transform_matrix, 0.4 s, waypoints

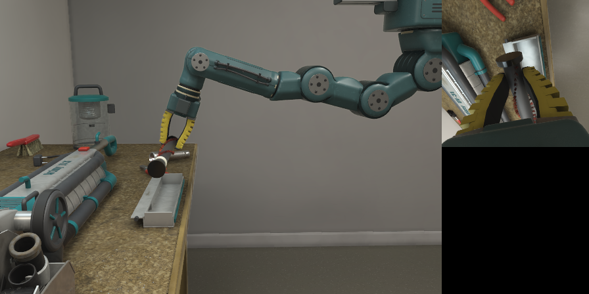R 659 -11 127, 33 -1 -94, -94 1 -33, 21. Base. Camera 553 1043 331, -3 -98 -20, -100 3 0
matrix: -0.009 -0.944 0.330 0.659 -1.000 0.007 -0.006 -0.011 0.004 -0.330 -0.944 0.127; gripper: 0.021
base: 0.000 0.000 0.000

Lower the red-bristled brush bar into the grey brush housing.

matrix: 0.000 -0.899 0.438 0.664 -0.999 -0.015 -0.030 -0.017 0.033 -0.437 -0.899 0.103; gripper: 0.006
